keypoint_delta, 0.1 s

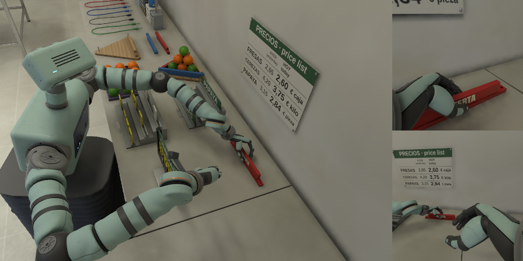R 58 686 527, -9 71 70, 99 0 13, 24, tips 13 21 104, 18 57 105, 3 57 106. L 250 893 759, 23 77 -59, -93 0 -37, 16, tips 13 -25 104, 18 -54 105, 4 -54 105. Base. Camera 922, 3 70 71, 100 -5 0

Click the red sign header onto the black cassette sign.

R500500500496500499505500500t500500500i500500500m500500500 L501501499506500503494500498t500496500i500504500m500504500 B500500500
